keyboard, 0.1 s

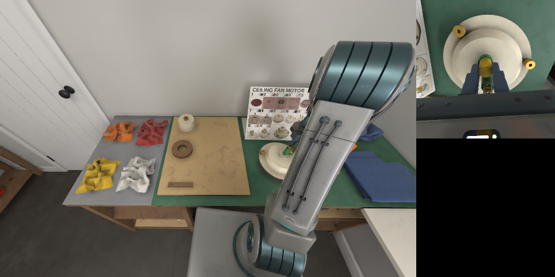R 396 572 420, 0 100 0, 17 0 -99, 20. Base. Camera 716, 0 77 64, 100 0 0

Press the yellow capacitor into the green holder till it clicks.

> f1 x20
